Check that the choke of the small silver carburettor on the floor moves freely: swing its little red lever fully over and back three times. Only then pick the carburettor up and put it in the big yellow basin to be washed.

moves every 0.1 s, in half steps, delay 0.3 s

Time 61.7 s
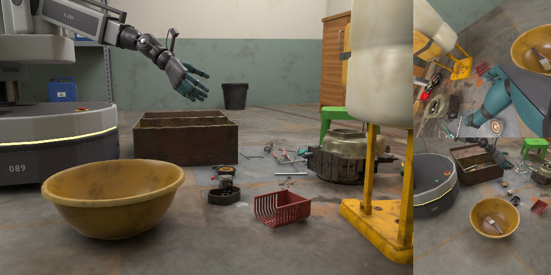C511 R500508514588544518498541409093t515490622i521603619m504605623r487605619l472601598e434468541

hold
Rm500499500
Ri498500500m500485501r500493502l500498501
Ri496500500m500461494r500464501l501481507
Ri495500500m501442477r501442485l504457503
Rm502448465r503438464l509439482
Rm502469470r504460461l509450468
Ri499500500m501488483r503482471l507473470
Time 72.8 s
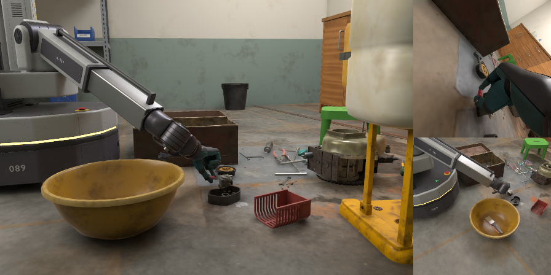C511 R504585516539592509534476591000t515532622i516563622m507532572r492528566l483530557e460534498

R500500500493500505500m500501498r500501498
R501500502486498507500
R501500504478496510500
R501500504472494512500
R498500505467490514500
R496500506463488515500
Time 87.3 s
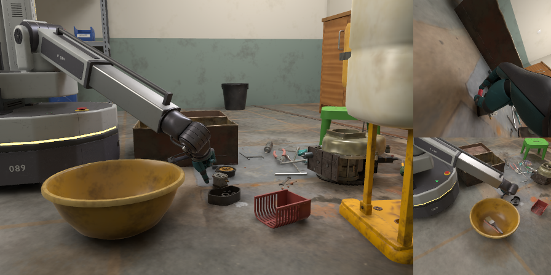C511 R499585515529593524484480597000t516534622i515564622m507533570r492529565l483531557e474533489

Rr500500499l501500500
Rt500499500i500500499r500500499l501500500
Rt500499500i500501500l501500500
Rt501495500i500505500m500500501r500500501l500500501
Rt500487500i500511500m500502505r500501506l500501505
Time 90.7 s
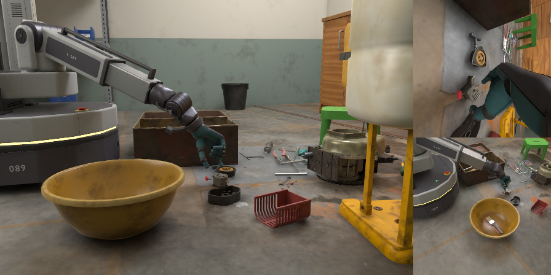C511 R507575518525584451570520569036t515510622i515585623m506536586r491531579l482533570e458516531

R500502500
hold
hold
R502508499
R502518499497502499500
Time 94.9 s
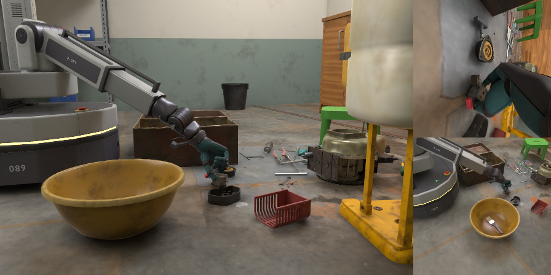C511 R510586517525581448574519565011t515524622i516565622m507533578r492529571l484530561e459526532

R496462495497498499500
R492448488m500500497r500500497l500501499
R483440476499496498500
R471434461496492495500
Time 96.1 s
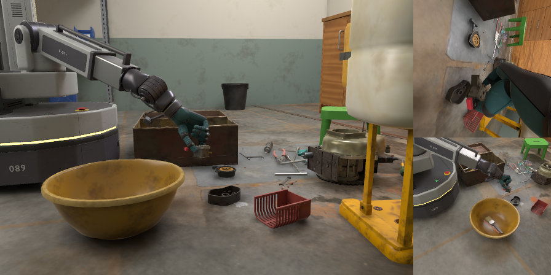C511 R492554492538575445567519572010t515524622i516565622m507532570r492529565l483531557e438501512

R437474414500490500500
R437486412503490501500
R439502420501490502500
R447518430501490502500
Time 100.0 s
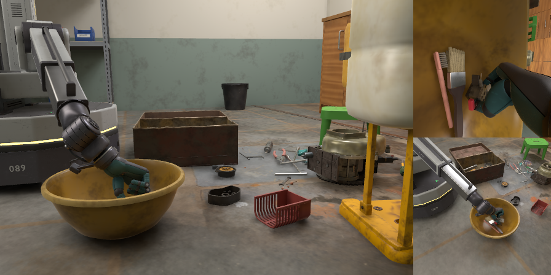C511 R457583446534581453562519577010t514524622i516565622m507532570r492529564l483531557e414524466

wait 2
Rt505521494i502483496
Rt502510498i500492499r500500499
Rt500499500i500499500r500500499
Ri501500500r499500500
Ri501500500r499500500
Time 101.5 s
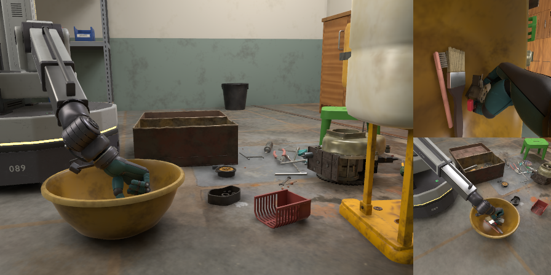C511 R457583446534581453562519577023t515516622i516576623m507532573r492529567l483531559e414524466

Rt500503501i500501500m500501503r500501503l500502504
Rm500501503
Rt499504501r500501501l500501502
Rm500501502r500500501l500501502
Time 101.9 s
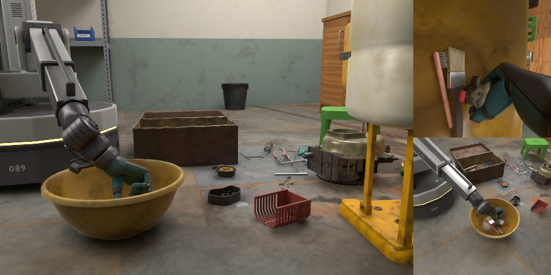C511 R457583446534581453562518577036t516507621i515582623m506534583r492531576l482531568e414524466

R498492501m500502501
R499482503
R497468503m500501501l500500501
R498456505
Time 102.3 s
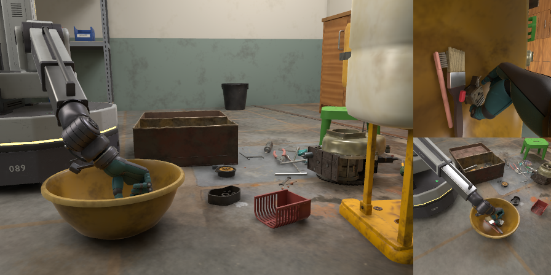C511 R457582446534581453562518577033t515511622i515583623m506535586r492532578l482532570e414524466

R497442503
R500430500
R501420497
R503412497
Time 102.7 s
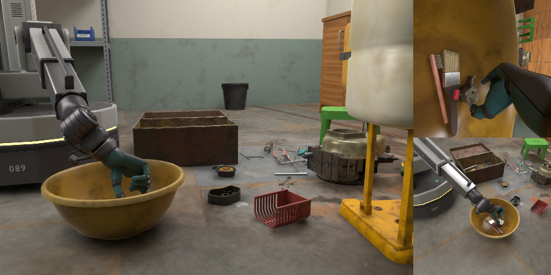C511 R456575446534581453562518577033t515512622i515583623m506536587r492531579l482532571e413515467

R503416497
R503428497
R502442499
R502454499
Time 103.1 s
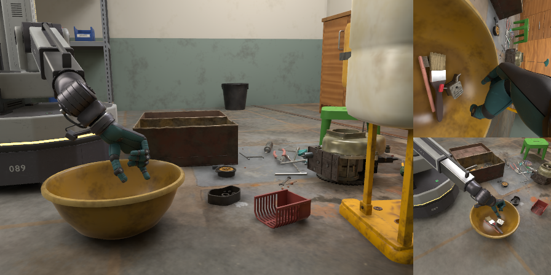C511 R456557446534581453562519577033t515512622i515583623m506536587r492531579l482532571e413500467

R502472499
hold
R500498500
hold
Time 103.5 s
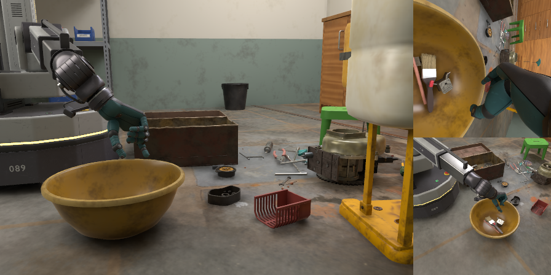C511 R456545446534581453562519577033t515512622i515583623m506536587r492531579l482532571e413491467

hold
hold
hold
hold
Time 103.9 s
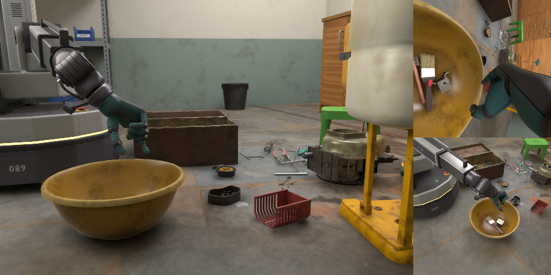C511 R456544446534581453562519577033t515512622i515583623m506536587r492531579l482532571e413491467

hold
hold
hold
hold
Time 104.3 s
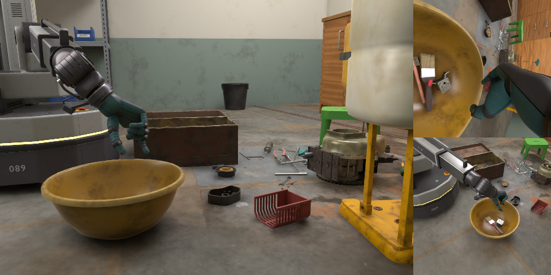C511 R456544446534581453562519577033t515512622i515583623m506536587r492531579l482532571e413491467

done
